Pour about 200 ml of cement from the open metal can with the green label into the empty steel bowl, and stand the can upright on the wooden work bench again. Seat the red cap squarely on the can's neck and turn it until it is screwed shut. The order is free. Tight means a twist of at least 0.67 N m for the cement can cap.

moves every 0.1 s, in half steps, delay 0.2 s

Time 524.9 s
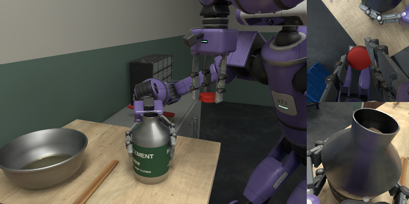C517 R500579390508542410400500492101e521578523 L538541400501600500428500570041e591478334

L434498502500448500500e468488531
L431498501501444502500
L432498502499444503500
L434498502499446503500
L434498502501446502500
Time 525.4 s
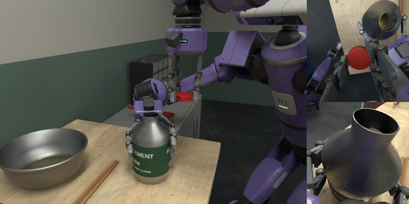C517 R500579390508542410400500492101e521578523 L521541400501600500404501528041e582476342

L440498502501452502500
L448500502501458502500
L456498501499466503500
L466498500498472501500
L475500501500480500500
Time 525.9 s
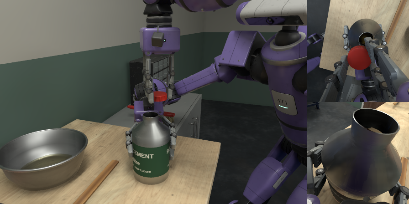C517 R500579390508542410400500492101e521578523 L504540401500600500402500480041e572475351

L484500501501488502500
L492500500501494502500
hold
hold
L506512486
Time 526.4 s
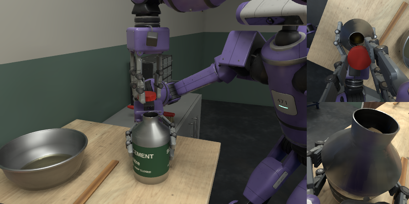C517 R500579390508542410400500492101e521578523 L498540401500600500407500464041e569476355

L511522474e513502481
L511528469499500498500
L509526476
L507526487
L503524495
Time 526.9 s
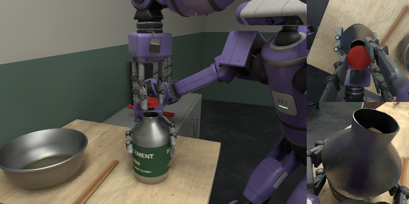C517 R500579391508542410400500492101e521578523 L500545395500600500407500464041e571477351

L499520498
L498516501
L498514501
L500514500
hold
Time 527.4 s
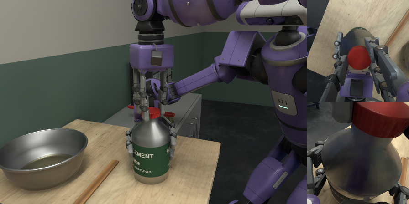C517 R500579391508542410400500492101e521578523 L500551394500600500407500464041e571479349

L500504500
R498502501502500499500
hold
hold
hold
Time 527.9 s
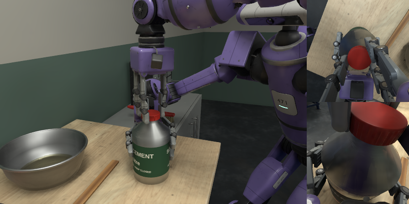C517 R500579390508542410400501492101e521578523 L500552395500600500407500464041e571479349

hold
L499504498500516500500
L499506498500534500500
L499506498499552498500
L499506496499568498500
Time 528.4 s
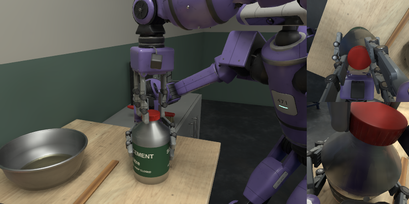C517 R500579390508542410400501492100e521578523 L501552394500600500405500468041e571480349

L499506496500584500500
L497506497500596500500e495518491
L497506497500602500500
L497506497498602501500
L495506497498602501500
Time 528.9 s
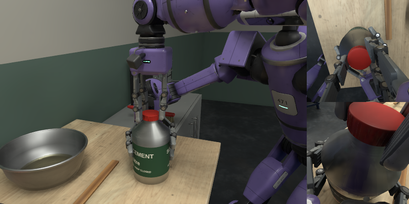C517 R500579390508542410400501492100e521578523 L500552394500600500411500545041e569485346

L495506497500602500500
L496506499500602500500e494516495
L494506500498604501500
L494506502500604500500
L494506502500602500500
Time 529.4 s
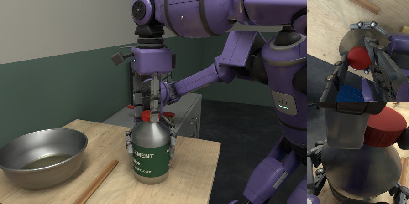C517 R500579390508542410400501492100e521578523 L500552393500600500488500599041e568491344

L497506503501602502500
L497506503501602502500e493514498
L497506503500604500500
L497506505500604500500
L499506504500602500500
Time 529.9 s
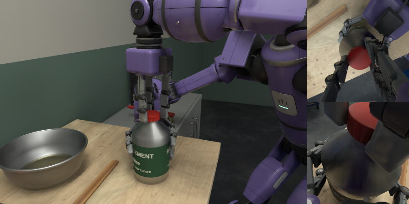C517 R500579390508542410400501492100e521578523 L499552394500600500569500573041e566495343

L499506504501602502500e495514497
L499506504500604500500
L501506504500604500500
L501506504502602499500
L503506503502600499500e499512496
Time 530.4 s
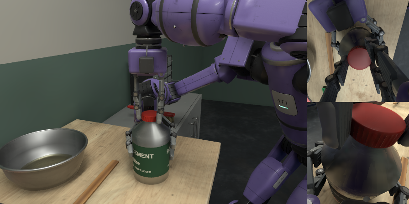C517 R500579390508542410400501492100e521578523 L499552394500600500598500483041e564499343

L503506503500592500500
L503506501500578500500
L503506501502562499500
L502506499502546499500
L500506500500530500500
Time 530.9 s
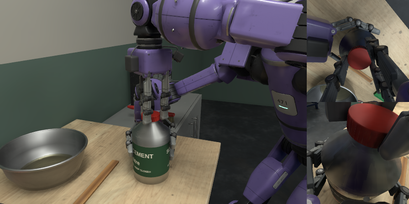C517 R500579391506542409400501494101e521578523 L499552395500600500547500412041e563503342

hold
hold
hold
hold
R500500500 L500504500500504500500
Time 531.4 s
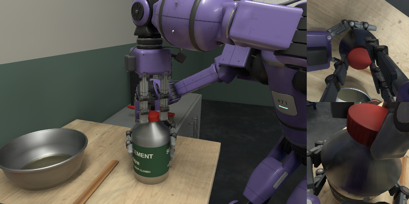C517 R500579390505542409400501495100e521578523 L499552395500600500535500406040e563503342

R500502500501492502527 L500502500500500500534
hold
hold
hold
hold
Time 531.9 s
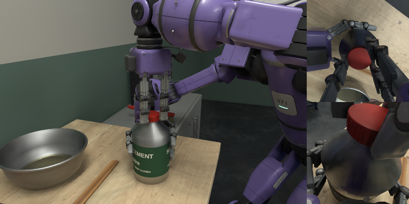C517 R500579390506542409400501493100e521578523 L499552395500600500537500407040e563503342

hold
L502498499500500500500
R500498500500500500500
R501498502 L500496500
R498492515 L498480501
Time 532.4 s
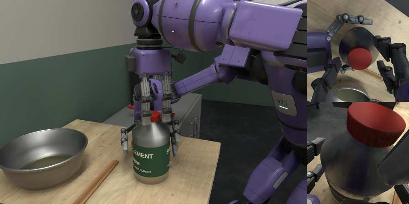C517 R500580391508542410400500492128e521578523 L500553395500600500536500407075e563503341

R496484535 L500458500
R497474558 L501438502
R495466573 L501428502
R494464575 L501438502e501466516
R494468569 L500456500e502474512
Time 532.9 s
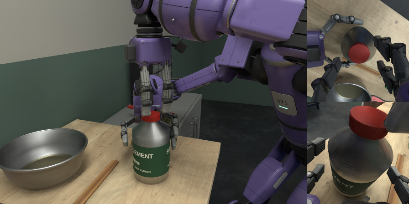C517 R499576398507542410400500492128e523575529 L499544395500600500536500407075e564500343

R496476554 L499478498e500488506
R497484537 Le501496502
R499492517
hold
L500500500
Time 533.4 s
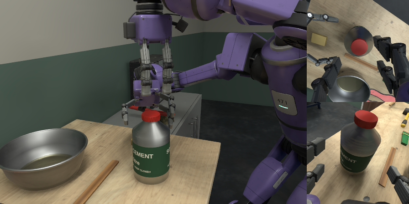C517 R498568415507542410400500492128e528568543 L499534395500600500536500407075e564494345

hold
hold
R498500501
hold
R500500500 L500500500
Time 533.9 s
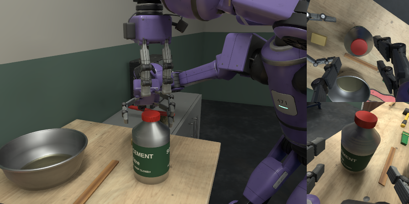C517 R498568415508542410400500492128e528568543 L499534395500600500536500407075e564494346

hold
hold
hold
hold
hold
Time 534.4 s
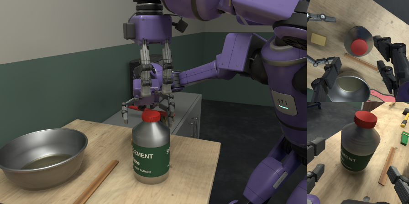C517 R498568415508542410400500492128e528568543 L499534395500600500536500407075e564494345

hold
hold
hold
hold
hold
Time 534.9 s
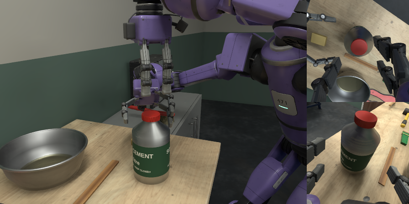C517 R498568415508542410400500492128e528568543 L499534395500600500536500407075e564494345

done
